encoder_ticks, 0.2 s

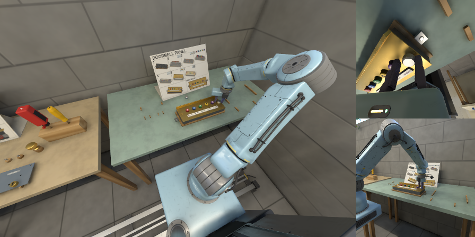R joints 77 44 54 106 -61 63 -167, 432 -323 63, 0 0 -100, -55 -84 0, 32. Torso joints 474. Base. Camera 9 157 614, 57 -23 -79, -38 -93 0
2927,2543,2661,3256,1357,2759,153,32,474,0,0,2048

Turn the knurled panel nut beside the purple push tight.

2927,2543,2660,3256,1357,2759,153,0,474,0,0,2048
